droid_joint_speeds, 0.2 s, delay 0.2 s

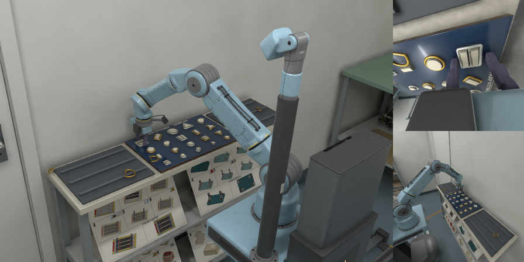R joints -15 49 -1 79 -16 61 -92, 651 149 869, 0 -1 -100, 100 -1 0, 46. Torso joints 478. Base. Camera -662 1002 1847, 65 -56 -51, -64 -77 3

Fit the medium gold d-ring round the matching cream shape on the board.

[-0.05, -0.29, 0.05, 0.38, -0.02, -0.11, -0.02, 0.36, 0.000, 0.000, 0.000, 0.00]
